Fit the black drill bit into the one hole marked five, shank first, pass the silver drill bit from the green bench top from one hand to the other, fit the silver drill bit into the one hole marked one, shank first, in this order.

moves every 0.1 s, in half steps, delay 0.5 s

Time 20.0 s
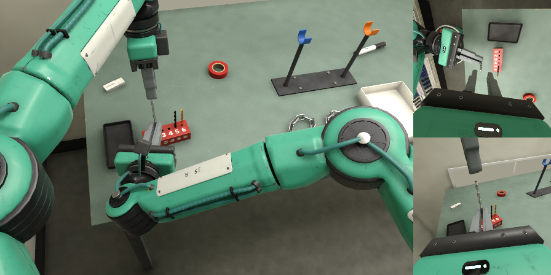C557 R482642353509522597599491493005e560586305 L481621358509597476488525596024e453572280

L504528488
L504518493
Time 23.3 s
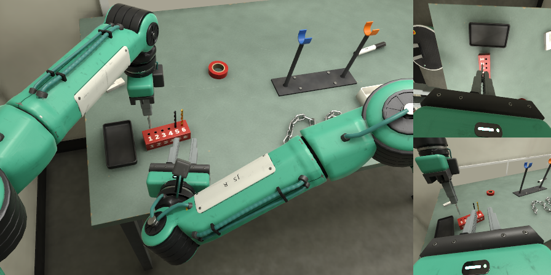C557 R500637340509524597599490494026e572578311 L475643363503600497489504599005e443580277

L501498498
L501502498
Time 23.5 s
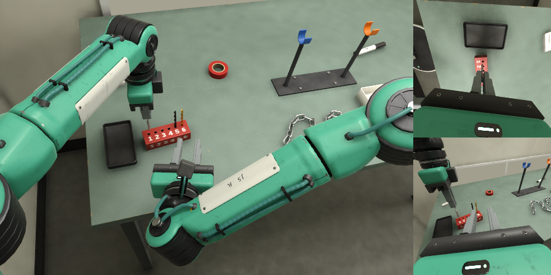C557 R501637340509524597599490493026e573578311 L475649364502600500488500599005e443583277

L499506497
L499508497
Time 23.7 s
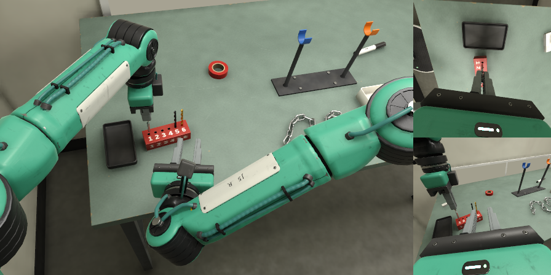C557 R501637340509524597599490493026e573578311 L475649364502600500489500599005e442583277

L499508497
L501508498
L503508499
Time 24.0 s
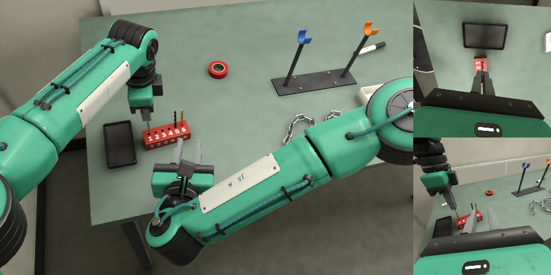C557 R501637340509524597599490493026e573578311 L474649364502600500488500599005e442583277

L504508497
L504508497
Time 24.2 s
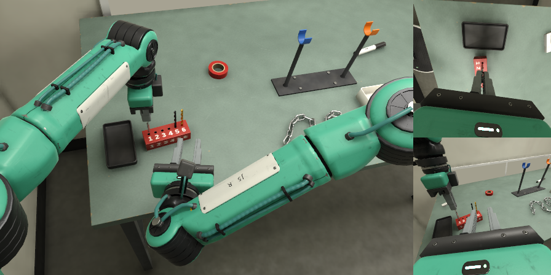C557 R501637340509524597599490493026e573578311 L474650364502600500489500599005e442584277

L502508496
L501508498
